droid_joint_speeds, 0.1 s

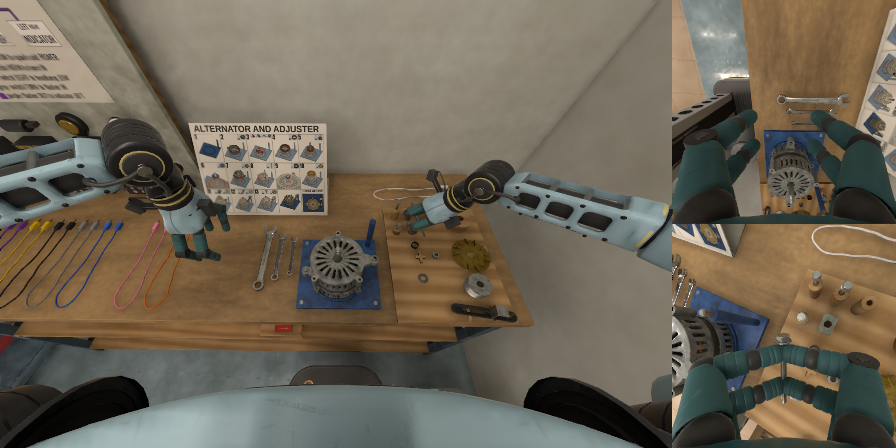R joints 81 64 -98 106 -93 51 -71, 500 -215 139, 24 34 -91, 40 -89 -22, 0, tips 19 -6 106, 19 5 107, -19 5 107, -19 -6 107. L joints 107 73 -107 128 -87 86 54, 379 259 237, 0 0 -100, 100 0 0, 55, tips 19 35 132, 19 -36 131, -19 -35 131, -19 35 131. Torso joints 814. Base. Head 0 54. Camera 126 0 652, 58 0 -81, 0 -100 0

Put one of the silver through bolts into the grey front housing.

[-0.11, 0.18, 0.06, 0.41, -0.06, -0.43, -0.27, 1.00, 0.000, 0.000, 0.000, 0.000, 0.000, 0.000, 0.000, 0.000, 0.000, 0.000, 0.000, 0.000, 0.00, 0.00, 0.00, 0.00, 0.00, 0.00, 0.00, 0.51, 0.000, 0.000, 0.000, 0.000, 0.000, 0.000, 0.000, 0.000, 0.000, 0.000, 0.000, 0.000, 0.000, 0.000, 0.000, 0.00, 0.00, 0.00]
